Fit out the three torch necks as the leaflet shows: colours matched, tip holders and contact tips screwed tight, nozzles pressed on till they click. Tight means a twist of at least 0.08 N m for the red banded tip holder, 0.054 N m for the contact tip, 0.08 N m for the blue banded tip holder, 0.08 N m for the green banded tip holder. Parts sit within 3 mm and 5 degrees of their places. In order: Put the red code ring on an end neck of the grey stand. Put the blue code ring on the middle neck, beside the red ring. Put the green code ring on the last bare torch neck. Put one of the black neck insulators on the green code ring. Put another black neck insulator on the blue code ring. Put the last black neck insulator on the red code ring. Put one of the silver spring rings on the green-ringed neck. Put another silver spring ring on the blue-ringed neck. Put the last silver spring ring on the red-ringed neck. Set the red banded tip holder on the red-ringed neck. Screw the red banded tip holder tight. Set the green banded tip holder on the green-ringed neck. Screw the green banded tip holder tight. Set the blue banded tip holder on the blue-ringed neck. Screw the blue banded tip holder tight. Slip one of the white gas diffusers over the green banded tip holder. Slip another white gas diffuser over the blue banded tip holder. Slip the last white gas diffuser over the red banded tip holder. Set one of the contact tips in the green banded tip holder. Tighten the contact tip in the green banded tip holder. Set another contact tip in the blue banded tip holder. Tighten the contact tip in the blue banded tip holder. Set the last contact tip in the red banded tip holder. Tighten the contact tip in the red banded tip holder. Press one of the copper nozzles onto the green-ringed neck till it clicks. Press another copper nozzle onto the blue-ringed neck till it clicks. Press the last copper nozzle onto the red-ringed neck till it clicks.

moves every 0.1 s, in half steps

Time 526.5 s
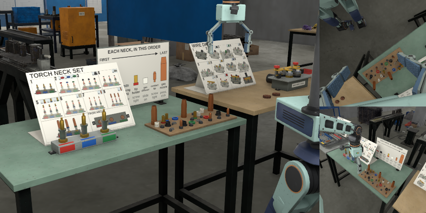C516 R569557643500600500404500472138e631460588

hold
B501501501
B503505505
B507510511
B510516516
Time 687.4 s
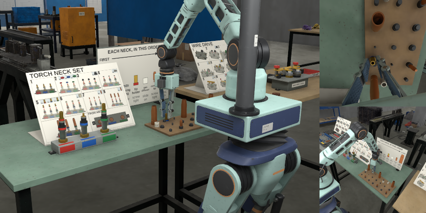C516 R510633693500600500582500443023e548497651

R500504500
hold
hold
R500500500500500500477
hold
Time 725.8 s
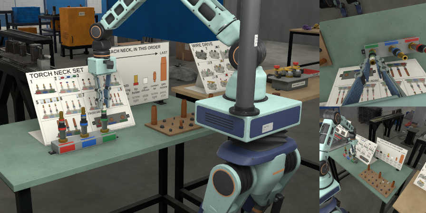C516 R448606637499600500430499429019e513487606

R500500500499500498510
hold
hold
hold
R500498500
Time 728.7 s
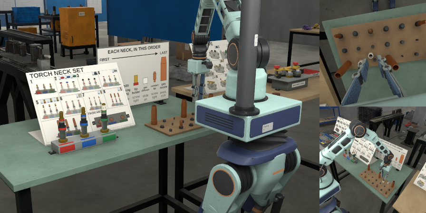C516 R547622713499600499430499429029e556492650

R506548505
R502530499
R500516500
hold
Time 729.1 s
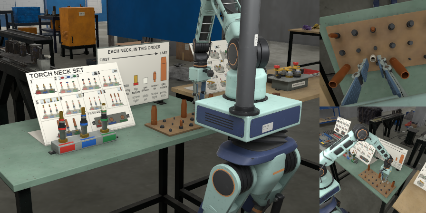C516 R548629713500600500429500429029e555497653

R498502501
hold
R500500500
hold
R500502500
R500510500
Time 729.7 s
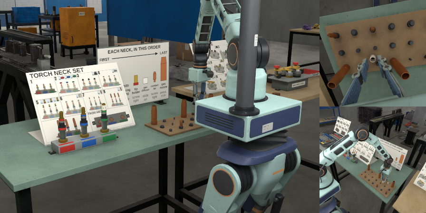C516 R548630713500600500429500429029e555497653

R500520500
R500522500
R500520500
R500514500
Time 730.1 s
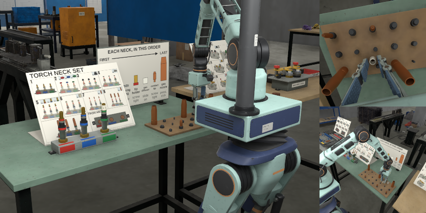C516 R548635713500600500429500429029e555499655

R500508500
hold
hold
R500500500500500500471
hold
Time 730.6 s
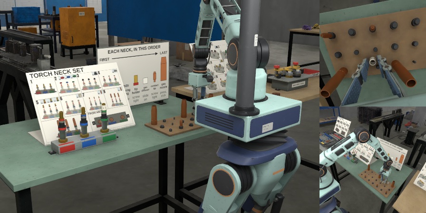C516 R548635713500600500429500429029e555500656

hold
hold
hold
hold
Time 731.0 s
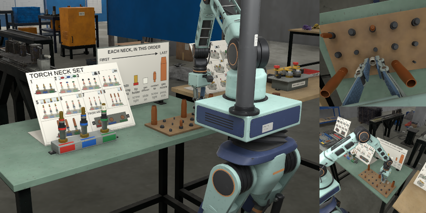C516 R548635713500600500429500429019e555500656

hold
hold
R500488500
R500472500
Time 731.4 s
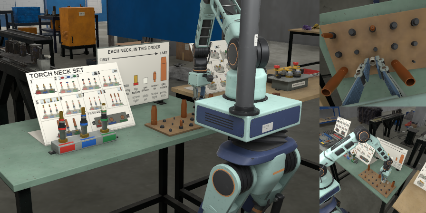C516 R548633713500600500429500429019e555499655

R500452500
R499440498
R489436493500500500500
R476436482501500502500
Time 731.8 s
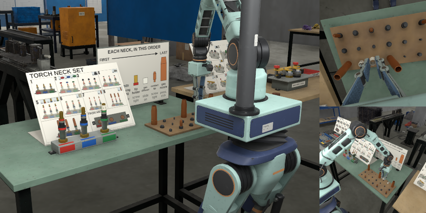C516 R546621712499600501429500429019e556492650

R451444462
R429448442502500501500
R413458432503500503500
R405464426501500504500
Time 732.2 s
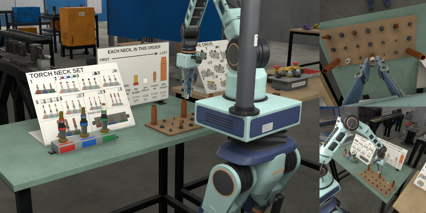C516 R530610699497600503429500429019e551481638

R405472426501500504500
R405476426503500503500
R402478425503500503500
R404480424501500504500
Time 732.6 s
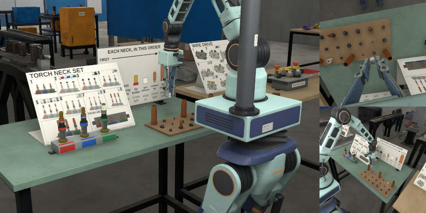C516 R510605683495600506429501429019e544475626

R400482423501500504500
R402484425504500505500
R404486424
R401486421501500504500
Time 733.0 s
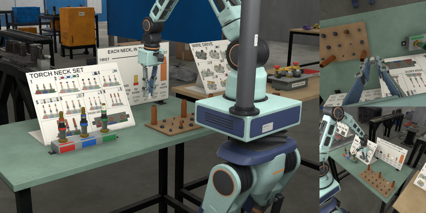C516 R489601666493599508429500429019e538473615

R402488423503500503500
R402488423504500505500
R402488423504500505500
R399490421e459512454
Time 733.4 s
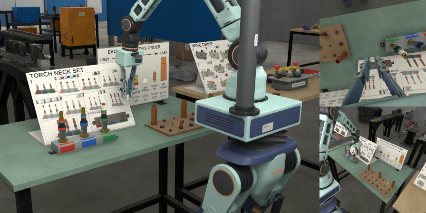C516 R467599650490599511429500430019e530473606

R402492423503500503500
R401494421504498505500
R402494423504498505500
R402496423504500505500
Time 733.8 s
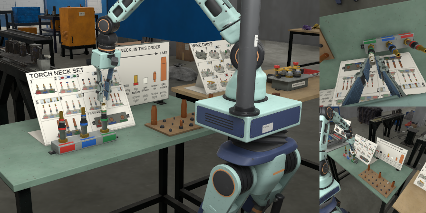C516 R446597633488598513429501429019e521477596

R415498431
R431500443501500504500
R456502465
R476502482
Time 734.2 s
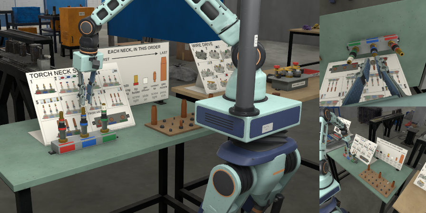C516 R433598622486598514429500429019e513483590

R489502493
hold
hold
R500500500
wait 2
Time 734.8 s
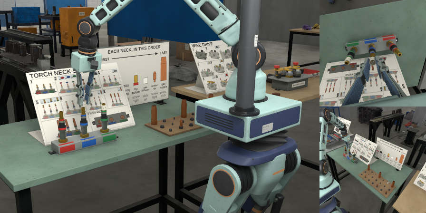C516 R432598622486598514429500429019e512483590

R500502500
R498506501
R498508501
R498508501
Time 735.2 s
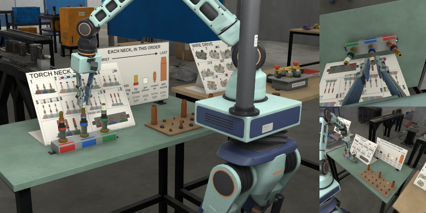C516 R432599622486598514429500429019e512484590

R500506500
R499504502
R497502503
R497500503
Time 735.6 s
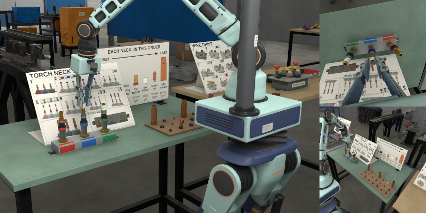C516 R431600622486598514429500429019e511484590

R497500503498500499500
R497500503492500494500
R495504504488500489500
R495508504488500487500
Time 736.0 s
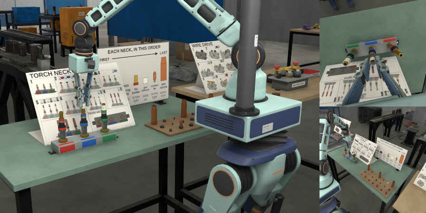C516 R431600623493600507429500430019e509487593

R497510503488500489500
R499510502491498492500
R498510501492498494500
R498512501
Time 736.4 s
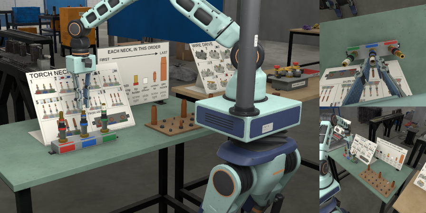C516 R430602623499600500430500429019e505493598

R500512500
R500512500
R500510500
R500512500499500498500
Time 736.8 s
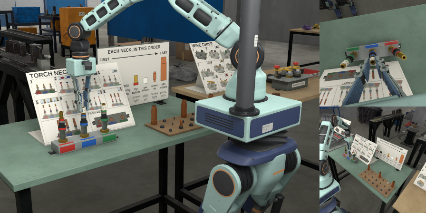C516 R430605623499600500430499429019e504494599

R500510500
R500508500
hold
hold
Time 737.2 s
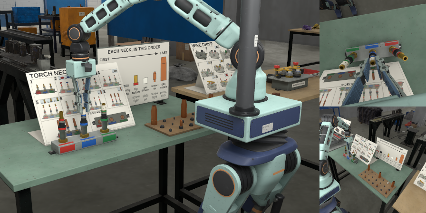C516 R430606623500600500430500429019e504495599

R500500500500500500510
hold
hold
hold
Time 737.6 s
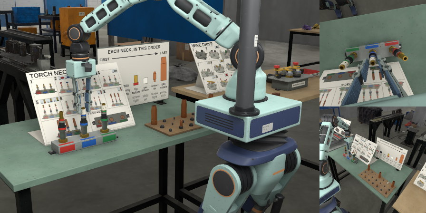C516 R430606623500600500430500429029e504495599

R500498500
R500484500
R501468502
R509454508
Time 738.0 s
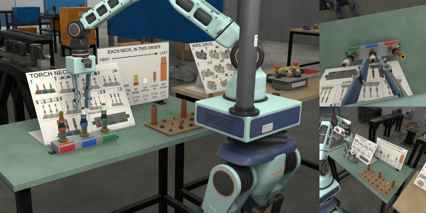C516 R431601623500600500430500429029e505494599

R525450520500498500500
R550458543500496500500
R575472563500494500500
R590484578499492498500
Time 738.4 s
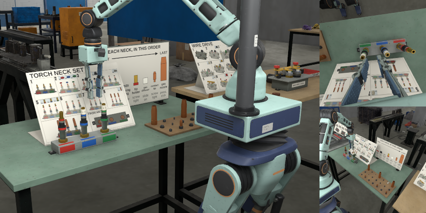C516 R443593634499600500432500426029e513485601

R595492582499492498500
R597500582499492498500
R600504583500492500500
R600508585500492500500
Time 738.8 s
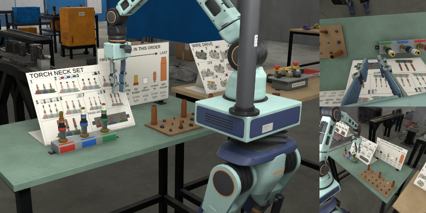C516 R464594652499600500437499422029e524478609

R600512585499492498500
R595514582499492498500
R598516584502492499500
R600518583502492499500
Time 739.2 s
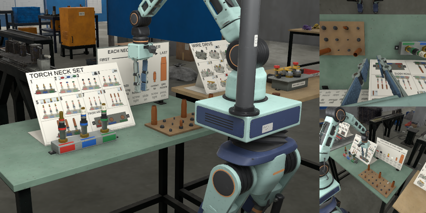C516 R486597670499600500442499418029e533476617

R600520583501492498500
R597524582499492498500
R597526582500492500500
R595526580502492499500
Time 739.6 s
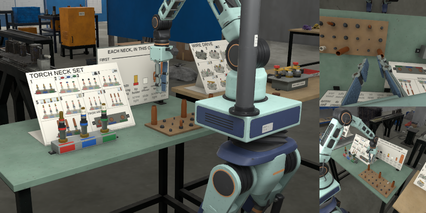C516 R507602688499600500447499415029e541478627

R597530580502492499500e524520547
R594532578502494499500
R597534580502492499500
R597538580500492500500
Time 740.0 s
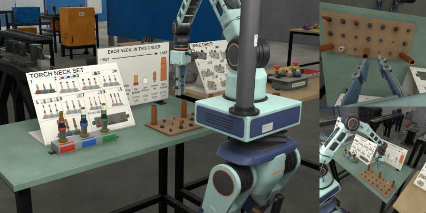C516 R528609705499600500453499412029e547483639

R592542577500492500500
R589550574502492499500
R586556572502492499500
R575562561
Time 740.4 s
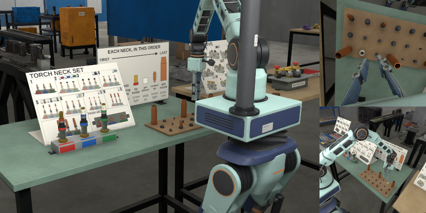C516 R547620721499600499458499409029e556495652

R555562544
R530546524504500499500
R512526511
R501512504
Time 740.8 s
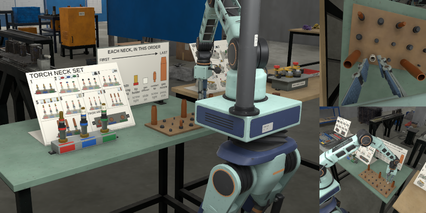C516 R553629726499600500458500409029e560503659

hold
hold
R499500498
hold
